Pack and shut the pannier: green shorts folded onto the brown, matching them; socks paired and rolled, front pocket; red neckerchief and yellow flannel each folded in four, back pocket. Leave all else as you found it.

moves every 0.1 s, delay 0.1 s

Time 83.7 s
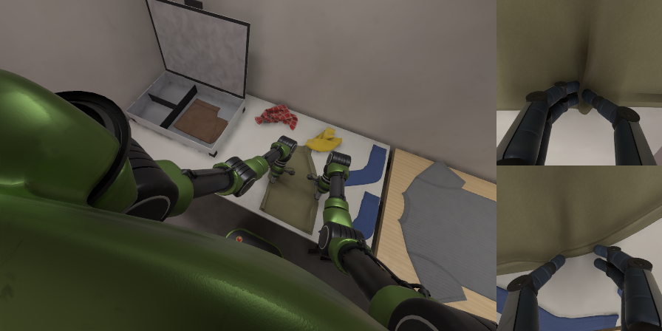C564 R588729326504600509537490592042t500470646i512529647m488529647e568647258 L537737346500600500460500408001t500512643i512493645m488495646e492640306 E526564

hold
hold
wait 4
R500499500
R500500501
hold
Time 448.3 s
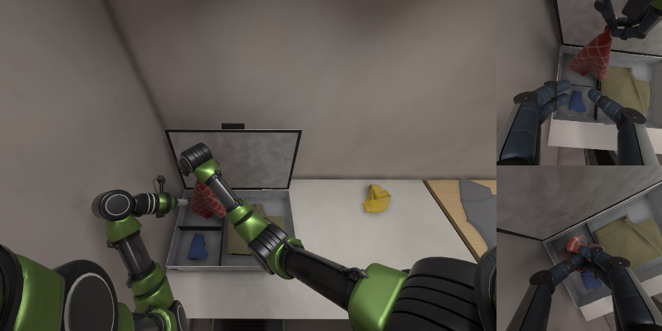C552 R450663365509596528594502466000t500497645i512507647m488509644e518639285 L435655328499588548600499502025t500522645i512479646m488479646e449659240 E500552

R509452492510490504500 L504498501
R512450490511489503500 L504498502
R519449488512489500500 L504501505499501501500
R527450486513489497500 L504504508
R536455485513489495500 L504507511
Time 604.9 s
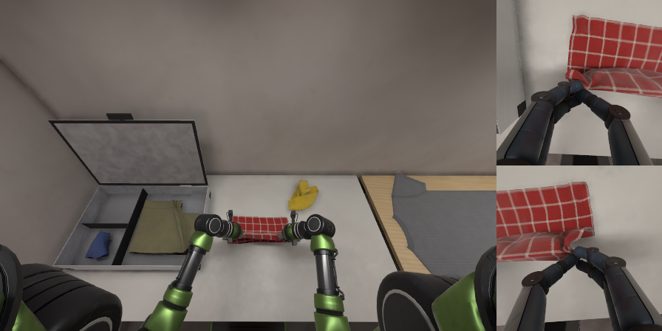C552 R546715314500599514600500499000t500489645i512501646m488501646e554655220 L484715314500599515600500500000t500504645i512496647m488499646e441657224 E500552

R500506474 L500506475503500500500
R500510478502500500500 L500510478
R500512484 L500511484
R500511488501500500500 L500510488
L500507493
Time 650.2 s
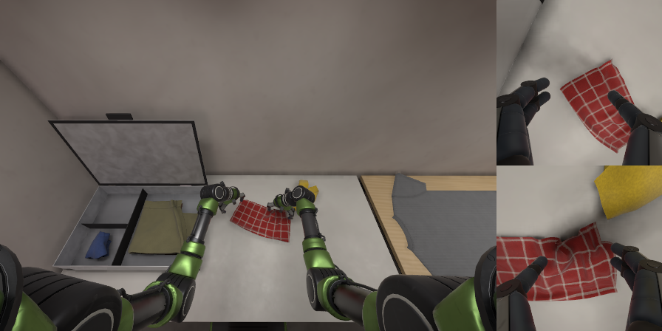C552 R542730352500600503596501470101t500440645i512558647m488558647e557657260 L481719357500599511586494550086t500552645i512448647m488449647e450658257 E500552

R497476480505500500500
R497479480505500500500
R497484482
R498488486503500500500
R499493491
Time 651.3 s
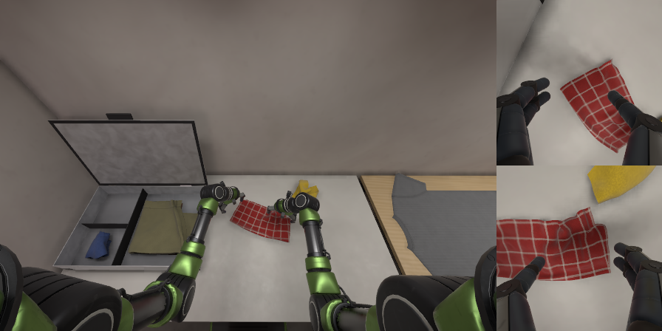C552 R541721345500599510596503471099t500442645i512558647m488558647e557659248 L481719358500599511586494550086t500552645i512448647m488449647e450658258 E500552

R505505508499494500500t500512500i500489500m500488500
R506506510498494500500t500512500i500489500m500488500
R506507510498493500500t500512500i500489500m500488500
R506507510498492500500t500512500i500488500m500488500
R506508510498492499500t500512500i500488500m500488500
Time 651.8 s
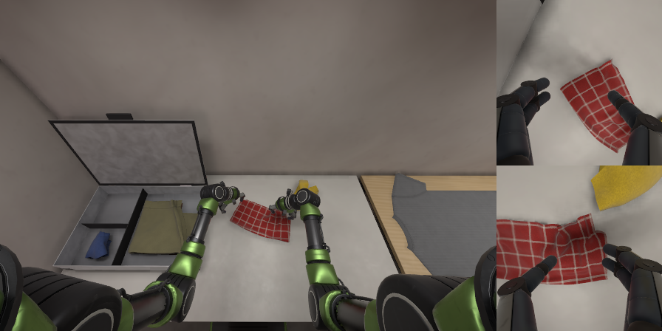C552 R543724348499600508598502479061t500461645i512540647m488538647e558658255 L481719358500599511586494550086t500552645i512448647m488449647e450658258 E500552

R506508511498492499500t500512500i500488500m500488500
R505509510498492499500t500511500i500487500m500489500
R505509510498493499500t500504499i500496499m500497499
R505509510498493500500t500502500i500497500m500498500
R505510510498494500500t500503499i500497499m500498499
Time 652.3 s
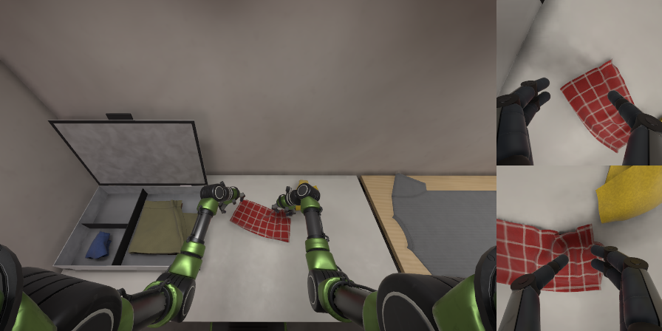C552 R545727352500600505599501489032t500476645i512525647m488524646e558657263 L481719357500599511586494550086t500552645i512448647m488449647e450658258 E500552

R505510510498494500500t500508498i500493498m500494499
R504511510498495500500t500501500i500499500m500499500
R504511509498495500500t500504500i500497500m500497500
R503512507498495500500t500497501i500501501m500500501
R502512504498496500500
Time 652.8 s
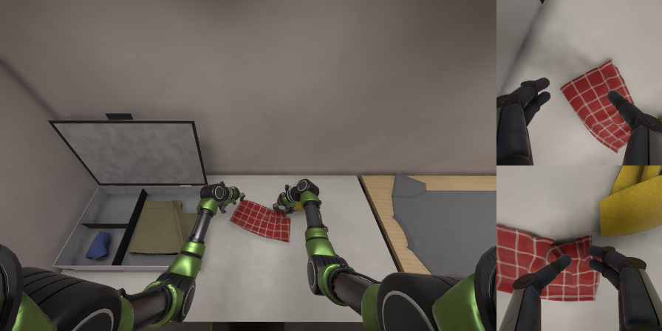C552 R547732357499600501600501498024t500480645i512521646m488521646e559654273 L481719357500599511586494550086t500552645i512448647m488449647e449658258 E500552

R501513501498497499500t500497501
R501513500
R500513499
R500512499
R499509499
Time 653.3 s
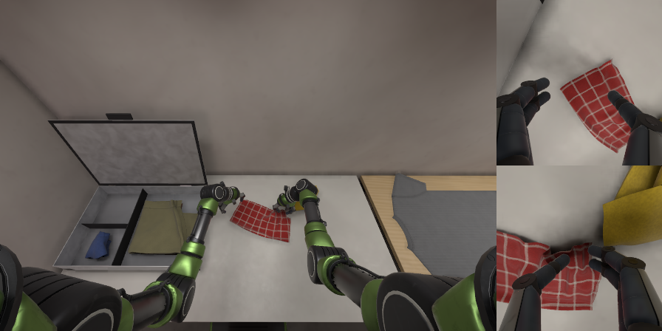C552 R548738358500600499600500501027t500477646i512521646m488521647e560653277 L481719357500599511586494550086t500552645i512448647m488449647e449658257 E500552

R500507499
hold
R500502499
hold
hold
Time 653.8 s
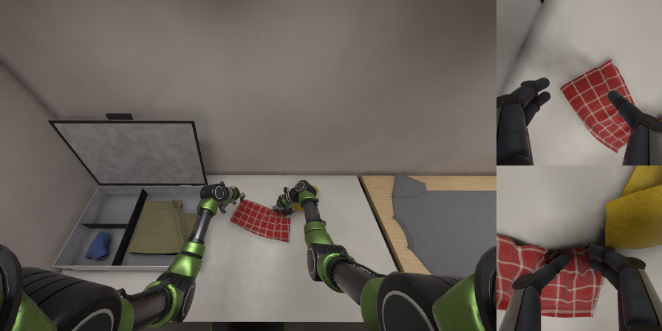C552 R548741358500600499600500501027t500477646i512521646m488521647e560652279 L481719357500599511586494550086t500552645i512448647m488449647e449658257 E500552

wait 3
R500500499
hold
R500501499
hold
hold
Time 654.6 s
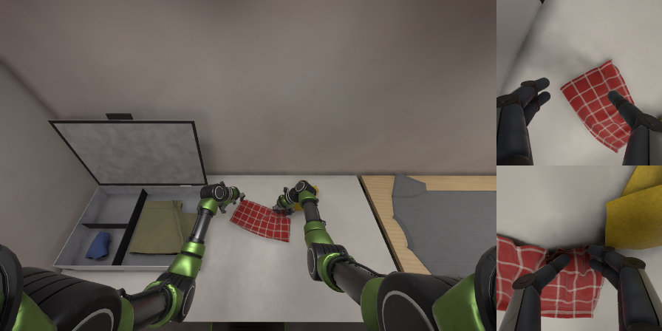C552 R548741358500600499600500501027t500477646i512521646m488521647e560652279 L481719357500599511586494550086t500552645i512448647m488449647e449658258 E500552

R500500499
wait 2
Rt500503500i500497500m500497500
Rt500505500i500495500m500495500
Rt500505500
Rt500505500i500495500m500495500
R500501499t500505500i500495500m500495500
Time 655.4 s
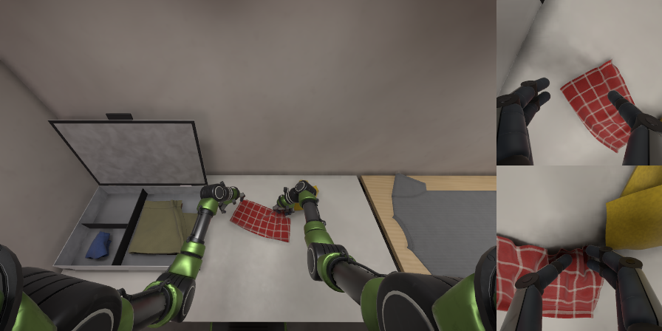C552 R548741358500600499600500501018t500482645i512517646m488517647e560652279 L481719357500599511586494550086t500552645i512448647m488449647e450658258 E500552

Rt500505500i500495500m500495500
R500500499t500505500i500495500m500495500
Rt500504500i500495500m500495500
Rt500505500i500495500m500495500
Rt500505500i500495500m500495500
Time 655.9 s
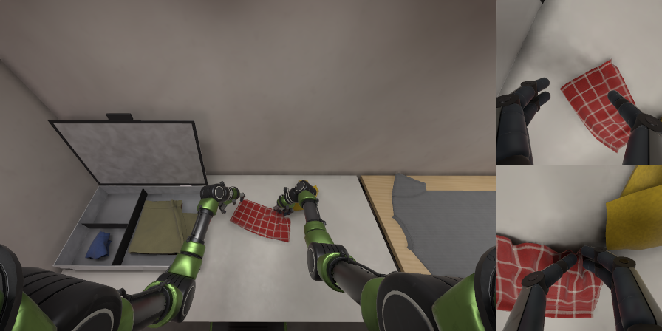C552 R548741358500600499600500501005t500489645i512510646m488511647e560652279 L481719357500599511586494550086t500552645i512448647m488449647e450658258 E500552

Rt500505500i500495500m500495500
Rt500505500i500495500m500495500
Rt500501500i500494500m500494500
Ri500493499m500493499
Rt500507497i500495497m500494497
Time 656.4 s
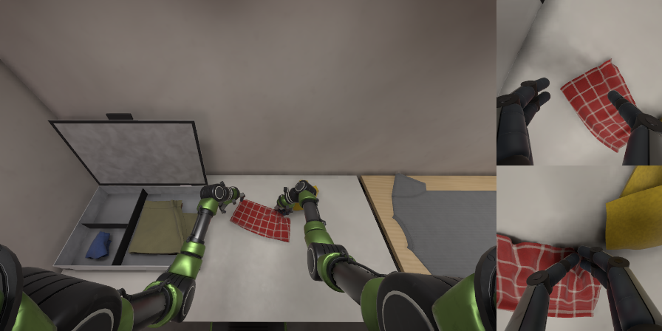C552 R548741358500600499600500501000t500492647i512506648m488507648e560652279 L481719358500599511586494550086t500552645i512448647m488449647e450658258 E500552

Rt500513495i500492496m500492496
R499501499t500518492i500489494m500489494
R500500499
hold
R500500499
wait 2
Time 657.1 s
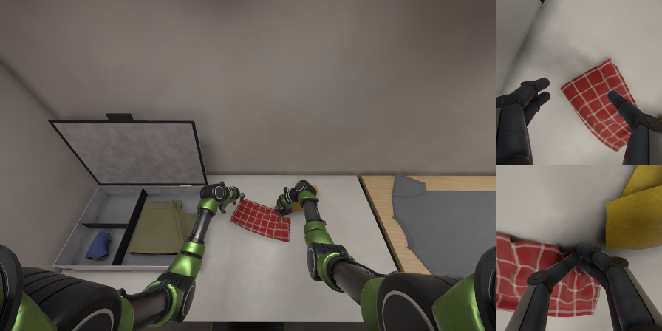C552 R548741358500600499600500501000t500493646i512505647m488505647e560652279 L481719357500599511586494550086t500552645i512448647m488449647e449658258 E500552

R500496498
R500492497
R500486495
R500483493501500500500
R500481489502501500500t500515493
R501482485503502500500
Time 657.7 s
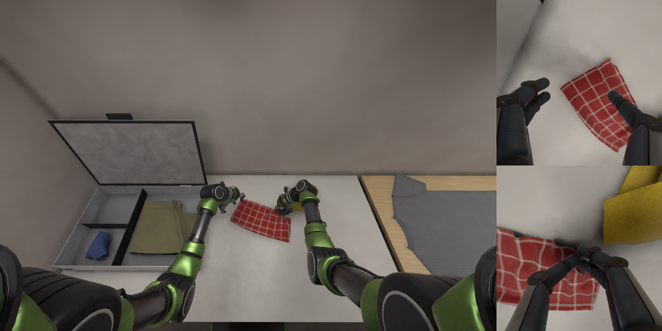C552 R548737357500600500600500501000t500493646i512505647m488505647e559653276 L481719357500599511586494550086t500552645i512448647m488449647e449658257 E500552

R502482481503502501500
R503484478503502501500
R503485476503502500500
R503486476503502500500
R502486476503502500500
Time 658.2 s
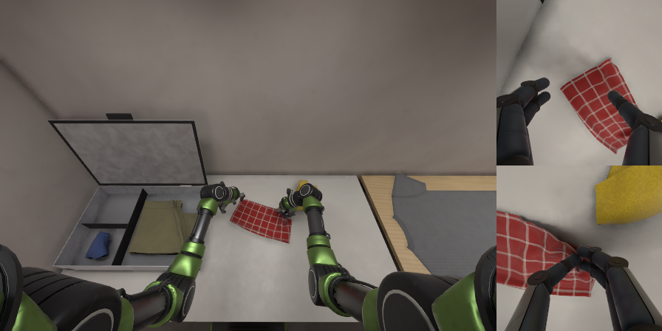C552 R549730350499600504600501499000t500493646i512505647m488505647e559657263 L481719357500599511586494550086t500552645i512448647m488449647e449658258 E500552

R502486476503502500500
R501487476503502500500
R501487476503502500500
R500489478
R500490480502502500500
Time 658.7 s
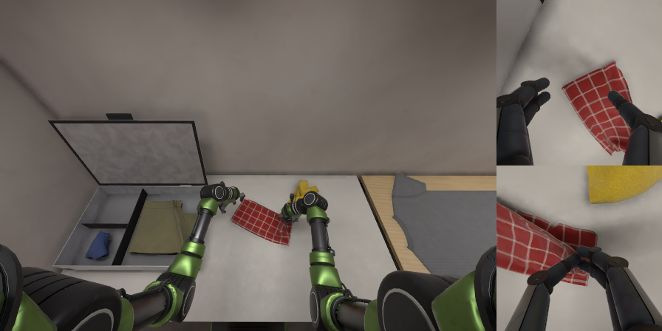C552 R550724340500600509600501496000t500493646i512505647m488505647e558659248 L481719358500599511586494550086t500552645i512448647m488449647e450658258 E500552

R500492484
R500494488501501500500
hold
R500498496
hold
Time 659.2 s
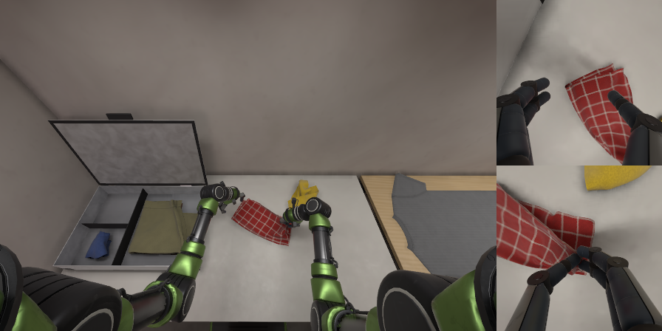C552 R550722335500599510600501494000t500493646i512505647m488505647e557659242 L481719358500599511586494550086t500552645i512448647m488449647e450658258 E500552

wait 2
L499499499
hold
Re500506500 Le500506501
R500499499e500511499 L500499499e500511501
Re500517499 Le500517501
Re500520499 Le500520501
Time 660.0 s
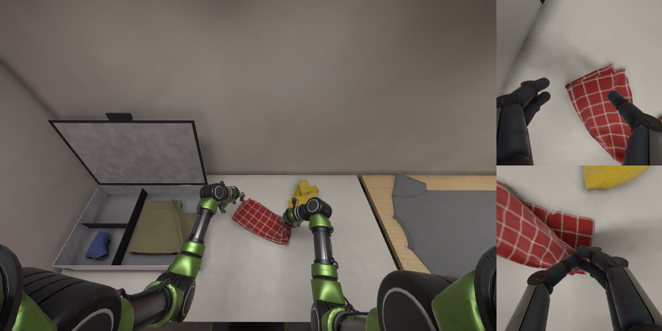C552 R550721335500599510600501494000t500493646i512505647m488505647e557659242 L481717358500599511586494550086t500552645i512448647m488449647e449658258 E500552

Re500523500 Le500523501
Re500525500 Le500525502
Re500527501 Le500526503
Re500527502 Le500526503
Re500525503 Le501525504
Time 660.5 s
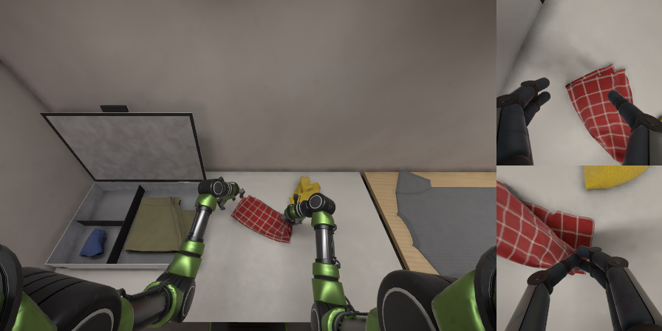C552 R550711334500599510600501494000t500493646i512505647m488505647e557659242 L481708358500599511586494550086t500552645i512448647m488449647e449658258 E500552

Re500523503 Le501522504
Re500520503 Le501519504
R499500499e500516503 L499500499e501515504
Re500511502 Le500511503
hold
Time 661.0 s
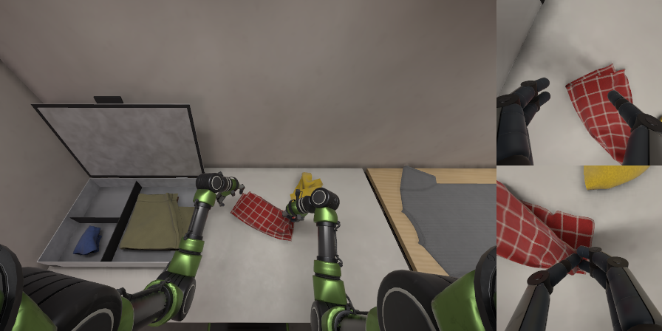C552 R550702334500599511600501494000t500493646i512505647m488505647e557659243 L481699358500599511586494550086t500552645i512448647m488449647e450657259 E500552

R500500500 L500500499
hold
hold
hold
L503502501499503500500t500495500i500504500m500503499
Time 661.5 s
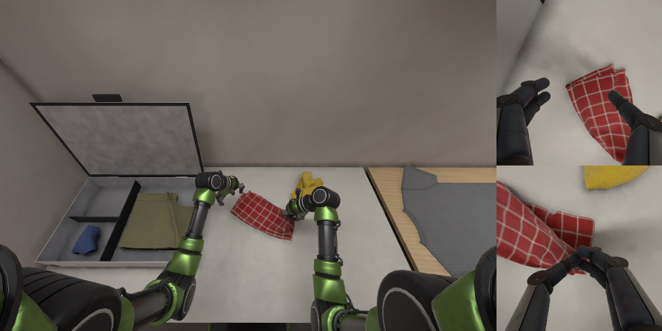C552 R550701335500599510600501494000t500493646i512505647m488505647e557659243 L481697358500599511586494550086t500552645i512448647m488449647e450657259 E500552

L505505503499506500500t500487500i500512500m500511499
L509509506499511501500t500487500i500512500m500511500
L512512508499514501500t500488500i500512500m500512500
L514515509499517501500t500488500i500512500m500512500
L515515510498519501500t500488500i500512500m500512500
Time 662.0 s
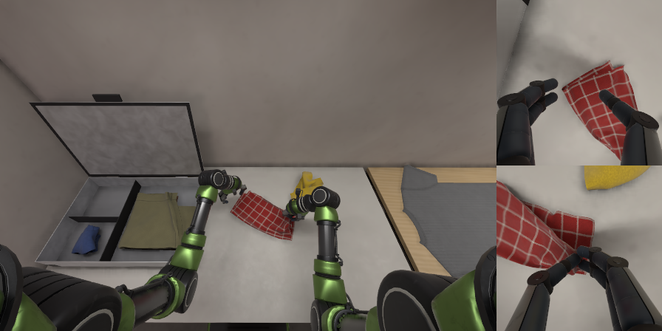C552 R550701335500599510600501494000t500493646i512505647m488505647e557659243 L484701360500600509593496537054t500535645i512464647m488464647e451656264 E500552

L516514511498520501500t500488500i500512500m500512500
L516512511498520501500t500495500i500511500m500512500
L516511510498520501500t500495500i500505500m500505500
L516509509498520501500t500499500i500501500
L515506508498521502500t500495499i500503499m500502499
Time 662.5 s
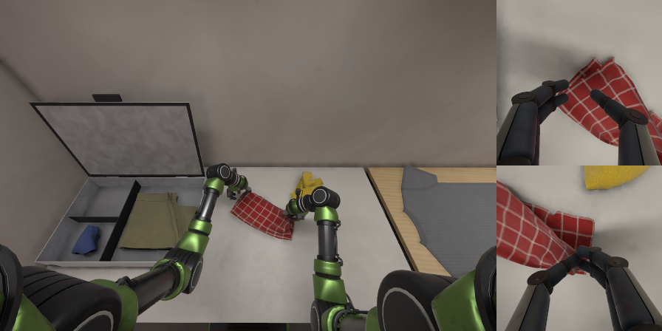C552 R550701335500599510600501494000t500493646i512505647m488505647e557659243 L491707365501600506600499510030t500524645i512477647m488477647e454653275 E500552

L514504508499521501500t500498500i500502500m500502500
L514502508499520501500t500496499i500504499m500504499
L514502508498520500500t500500501i500501500m500501500
L514501508498520500500
L513501507498520500500m500500501
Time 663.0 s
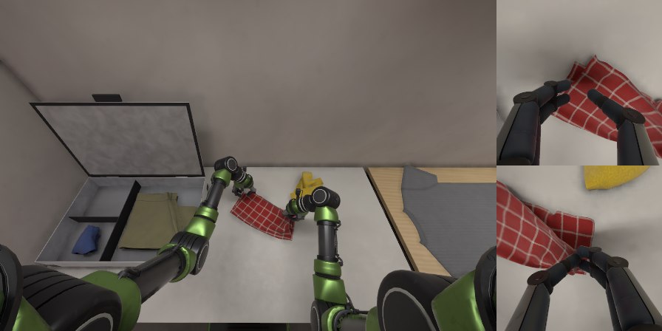C552 R550701335500599510600501494000t500493646i512505647m488505647e557659243 L497709368501600503598500481025t500521646i512479646m488479646e458647286 E500552

L513500507498520500500t500501500
L512500506498520500500
L511499505498519501500
L510499504499517501500
L508499503499514500500
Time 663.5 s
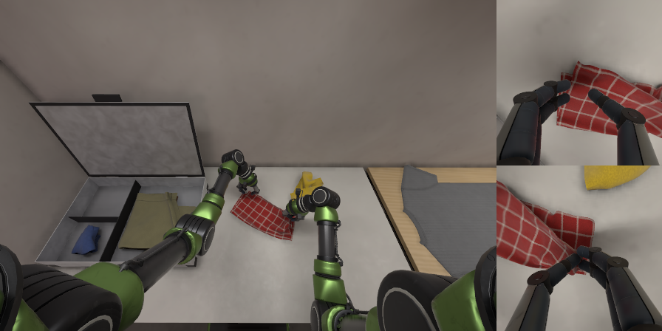C552 R550701334500599510600501494000t500493646i512505647m488505647e557659243 L502709371500600500589500454026t500522646i512479646m488479647e462640296 E500552

L505499502499510500500
hold
hold
L500499499500501500500
hold
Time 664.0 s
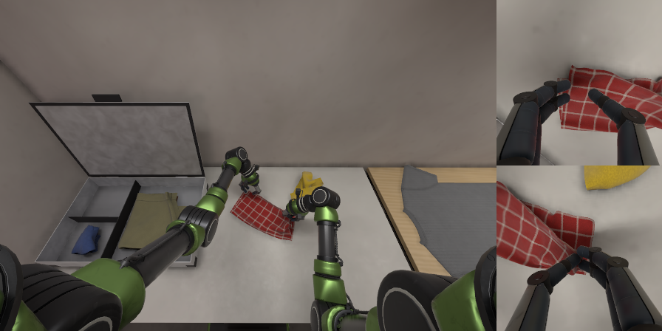C552 R550701334500599510600501494000t500493646i512505647m488505647e557659243 L503709372500600499584499446026t500522646i512479646m488479647e464638300 E500552

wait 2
L501501501
R499500500 L502503502500501500500
R498501501 L504506504501502500500
R497502501 L505509504501504500500
R496502502 L506511504501504500500
